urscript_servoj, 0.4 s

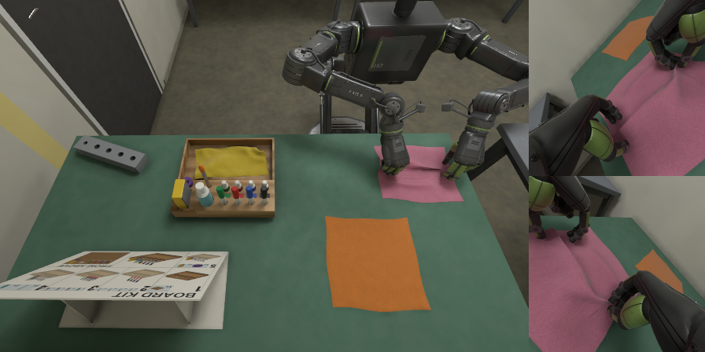R joints 106 35 -104 104 71 -60 59, 531 -79 15, 0 0 -100, 95 31 0, 0, tips 19 38 123, 24 54 125, 6 47 125, -10 43 56, -22 41 51. L joints 89 40 -81 105 -116 73 -130, 532 108 19, 0 -1 -100, -95 31 0, 39, tips 15 -20 125, 24 -74 125, 6 -74 125, -10 -40 62, -22 -40 56. Torso joints 215. Base. Camera 1000 -475 760, -51 -2 -86, 0 100 -2
servoj([1.8552, 0.6075, -1.8142, 1.8124, 1.2333, -1.0534, 1.0306]) # right
rq_move(255) # right
set_thumb([0.019, 0.038, 0.123]) # right
set_index([0.024, 0.054, 0.125]) # right
set_middle([0.006, 0.047, 0.125]) # right
set_ring([-0.010, 0.043, 0.056]) # right
set_little([-0.022, 0.041, 0.051]) # right
servoj([1.5541, 0.7028, -1.4147, 1.8383, -2.0266, 1.2717, -2.2748]) # left
rq_move(152) # left
set_thumb([0.015, -0.020, 0.125]) # left
set_index([0.024, -0.074, 0.125]) # left
set_middle([0.006, -0.074, 0.125]) # left
set_ring([-0.010, -0.040, 0.062]) # left
set_little([-0.022, -0.040, 0.056]) # left
set_torso([0.215])
set_base([0.000, 0.000, 0.0000])

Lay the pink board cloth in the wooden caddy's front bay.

servoj([1.8534, 0.6082, -1.8154, 1.8133, 1.2310, -1.0521, 1.0325]) # right
set_thumb([0.019, 0.062, 0.112]) # right
set_index([0.021, 0.043, 0.119]) # right
set_middle([0.005, 0.034, 0.117]) # right
set_little([-0.021, 0.041, 0.051]) # right
servoj([1.5484, 0.7020, -1.4177, 1.8364, -2.0331, 1.2660, -2.2748]) # left
rq_move(143) # left
set_thumb([0.015, -0.019, 0.125]) # left
set_index([0.024, -0.075, 0.125]) # left
set_middle([0.006, -0.076, 0.125]) # left
set_ring([-0.010, -0.041, 0.065]) # left
set_little([-0.021, -0.040, 0.058]) # left
